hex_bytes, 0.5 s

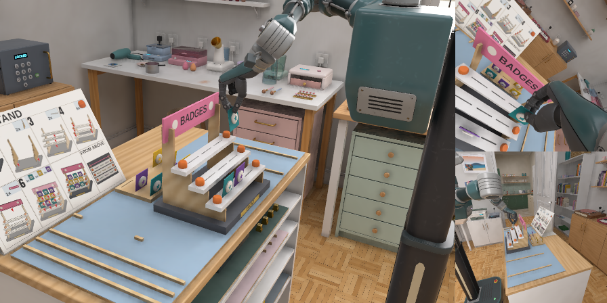R 30 362 1112, 4 99 10, -89 -1 46, 0, tips 15 42 124, 24 54 125, 7 54 125, -10 42 56, -22 42 51. Base. Camera 624, 2 40 92, 100 -4 0

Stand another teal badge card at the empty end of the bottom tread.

85754EC466547D97F2FFF800800800800800800800800800800800800800800800800800800
